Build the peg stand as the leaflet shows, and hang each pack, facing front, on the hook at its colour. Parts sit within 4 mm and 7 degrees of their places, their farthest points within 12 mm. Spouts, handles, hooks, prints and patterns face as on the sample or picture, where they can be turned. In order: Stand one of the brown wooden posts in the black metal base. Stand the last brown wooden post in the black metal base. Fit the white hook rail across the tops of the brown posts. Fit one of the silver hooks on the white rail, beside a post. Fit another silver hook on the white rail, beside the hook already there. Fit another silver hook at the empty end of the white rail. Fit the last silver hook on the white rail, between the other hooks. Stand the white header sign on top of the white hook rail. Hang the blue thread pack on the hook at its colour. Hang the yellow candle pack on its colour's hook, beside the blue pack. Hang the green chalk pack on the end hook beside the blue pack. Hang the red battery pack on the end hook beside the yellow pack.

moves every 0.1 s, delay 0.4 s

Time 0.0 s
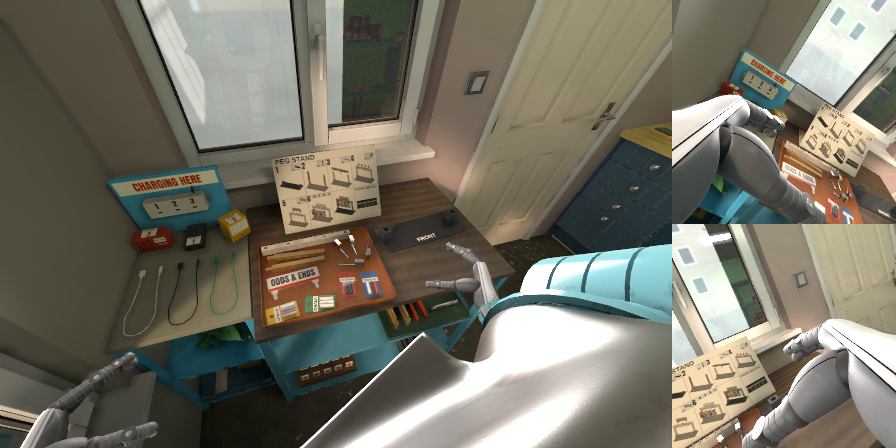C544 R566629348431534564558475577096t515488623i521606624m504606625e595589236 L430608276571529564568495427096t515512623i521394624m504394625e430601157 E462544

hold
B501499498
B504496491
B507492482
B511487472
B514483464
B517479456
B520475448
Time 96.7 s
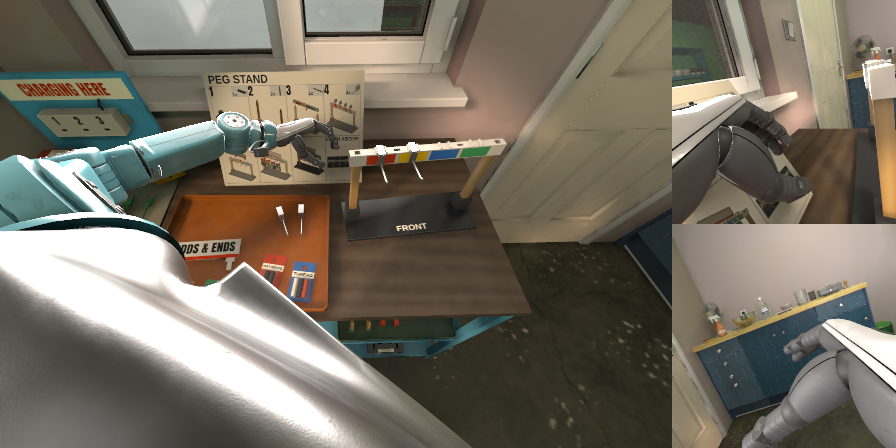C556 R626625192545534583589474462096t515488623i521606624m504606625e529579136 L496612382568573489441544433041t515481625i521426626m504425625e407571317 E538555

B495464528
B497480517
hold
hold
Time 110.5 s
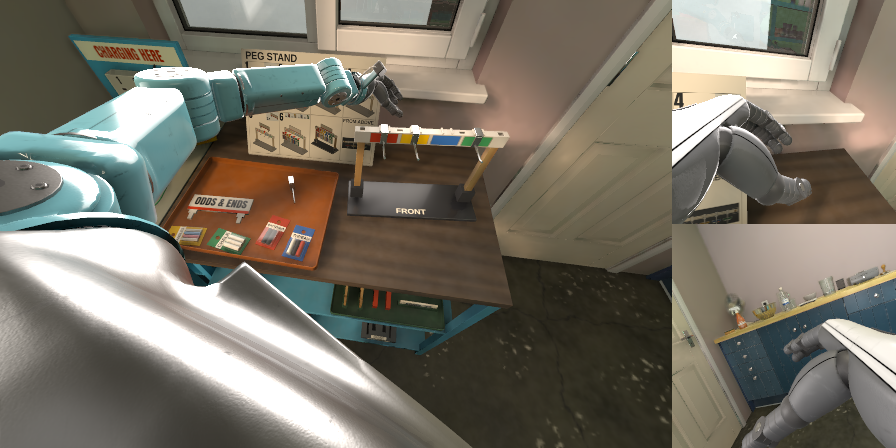C556 R626625192545534583589475462096t515488623i521606624m504606625e528580137 L539597409577564500495507400046t515484625i521423625m504423625e443556342 E538555

L454526486499494501500
L453522484498495501500
L452520483498496501500e466498481
L452519482498496501500e467494481
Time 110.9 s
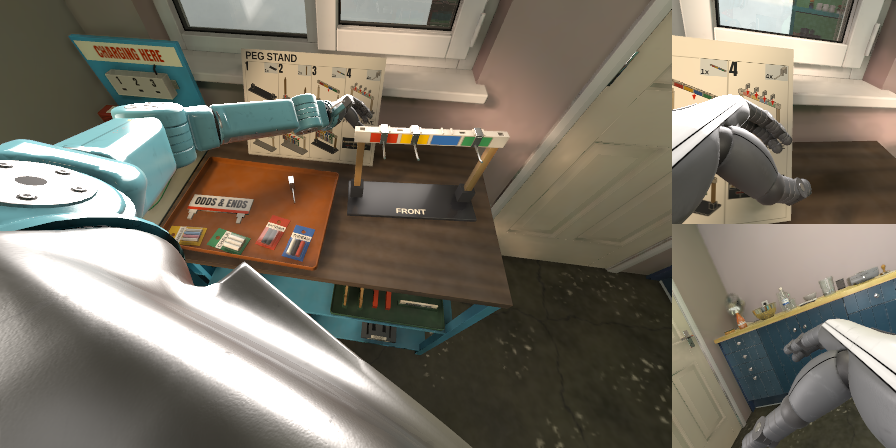C556 R626625192545534583589475462096t515488623i521606624m504606625e528580137 L521610409576564509504510401046t515484625i521423625m504423625e431565336 E538555

L452518481497496501500
L452517480496496500500
L452517480496496500500
L454517481497496501500
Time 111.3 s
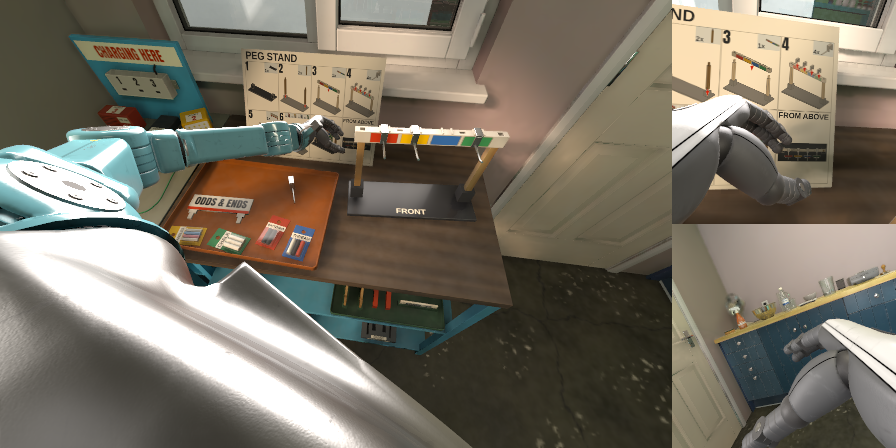C556 R626625192545534583589475462096t515488623i521606624m504606625e528580137 L501620403574566514511508401046t515484625i521423625m504423625e416568327 E538555

L458517482497497501500
L465516486497498501500
L473515489498498501500
L484510494
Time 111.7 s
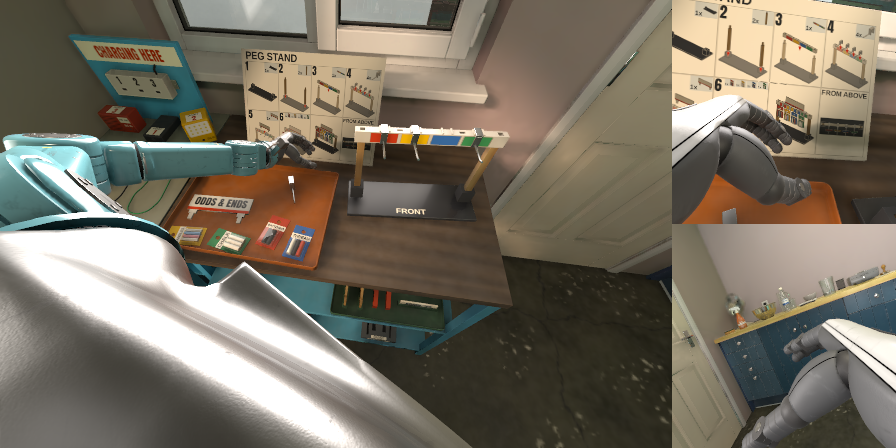C556 R626625192545534583589475462096t515488623i521606624m504606625e528580137 L481627395573567515517504402046t515484625i521423625m504423625e404565319 E538555

L494505498499499500500
hold
hold
hold
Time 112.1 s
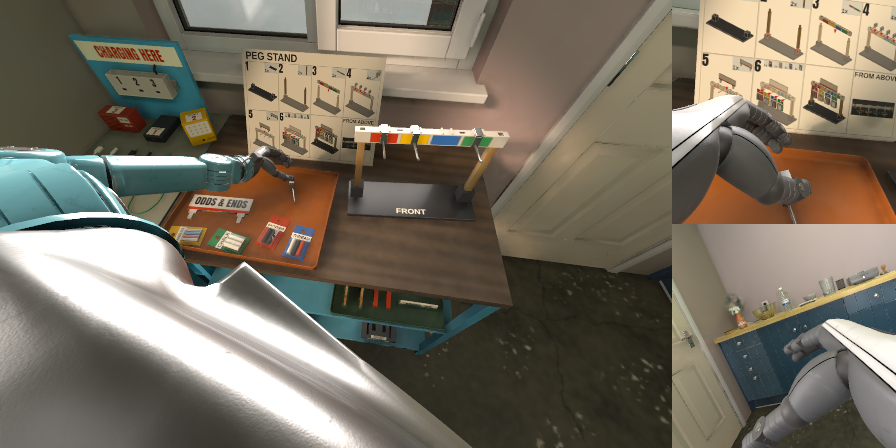C556 R626625192545534583589475462096t515488623i521606624m504606625e528580137 L467633389572568515520501402046t515484625i521423625m504423625e397564311 E538555

L503509500500502500500
L506518500500503500500
L506520500
L504516500500501500500t500496500i500503500m500503500
